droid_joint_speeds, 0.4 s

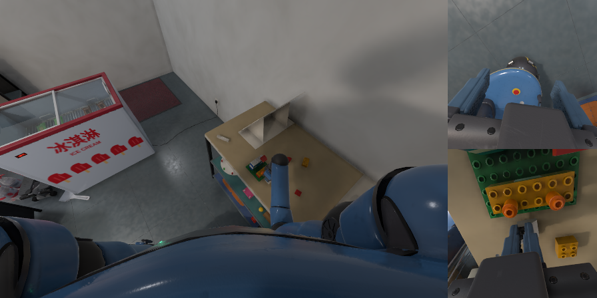R joints 16 -3 97 0 -94 -47, 406 -311 881, 0 0 -100, 51 -86 0, 9. L joints 80 0 47 0 -47 0, 121 452 651, 0 0 -100, 98 -18 0, 94. Torso joints 819. Base. Camera 99 -8 1732, 54 -6 -84, -11 -99 0

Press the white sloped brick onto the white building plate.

[0.00, -0.01, 0.12, 0.00, -0.11, 0.01, 1.00, 0.00, 0.00, 0.00, 0.00, 0.00, 0.00, 0.00, 0.000, 0.000, 0.000, 0.000]
